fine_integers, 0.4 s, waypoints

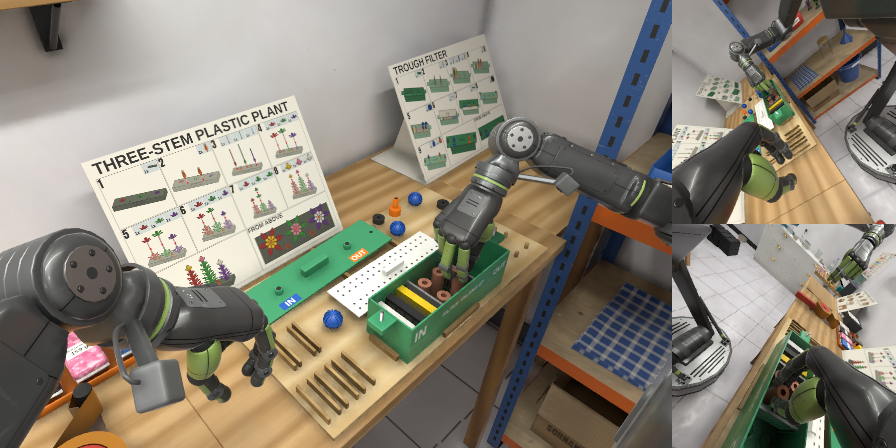R 388 -236 98, 0 0 -100, -1 100 0, 14, tips 15 30 125, 24 56 126, 7 62 126, -10 43 56, -22 42 51. L 388 183 201, -1 0 -100, -1 100 0, 20, tips 15 -30 124, 24 -64 126, 6 -65 126, -10 -40 66, -21 -39 60. Base. Camera 110 300 614, 59 -54 -60, -67 -74 0
38765,-23589,9846,161,-31376,20,1371,1517,3025,12456,2449,5634,12602,664,6157,12566,-1031,4290,5640,-2225,4165,5141,38827,18317,20136,107,-31347,41,1967,1463,-2957,12432,2363,-6388,12554,615,-6459,12576,-974,-4030,6600,-2100,-3858,5952,0,0,0

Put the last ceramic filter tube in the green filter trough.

38703,-23641,8528,170,-31390,30,12,1624,3944,12240,2291,5093,12374,641,5724,12413,-1053,4270,5614,-2140,4138,5085,38852,18333,20132,109,-31348,41,1954,1470,-2946,12434,2359,-6314,12560,613,-6466,12574,-978,-4038,6590,-2068,-3860,5951,-21,-21,-2
